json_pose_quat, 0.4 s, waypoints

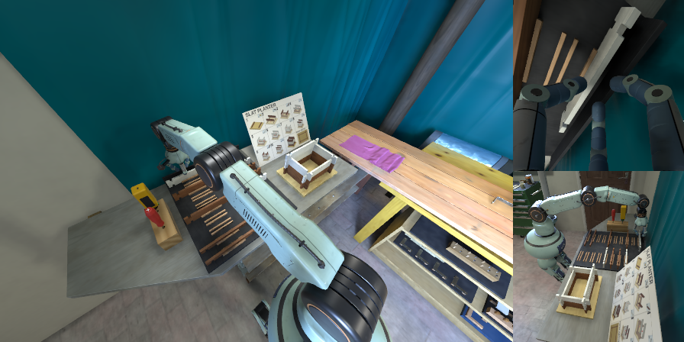R 716 115 85, 15 0 -99, 99 0 15, 32, tips 0 -24 147, 21 12 147, -20 12 146. Base. Head -36 47. Camera 36 163 691, 55 -40 -73, -59 -81 0
{"arm": {"position": [0.716, 0.115, 0.085], "rotation": [0.052, 0.705, 0.705, 0.053], "gripper": 0.032, "thumb": [0.000, -0.024, 0.147], "index": [0.021, 0.012, 0.147], "middle": [-0.020, 0.012, 0.146]}, "base": [0.000, 0.000, 0.000], "head": [-0.629, 0.821]}

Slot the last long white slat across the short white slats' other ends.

{"arm": {"position": [0.716, 0.115, 0.081], "rotation": [0.049, 0.705, 0.706, 0.052], "gripper": 0.031, "index": [0.020, 0.012, 0.147], "middle": [-0.020, 0.012, 0.147]}, "head": [-0.621, 0.825]}
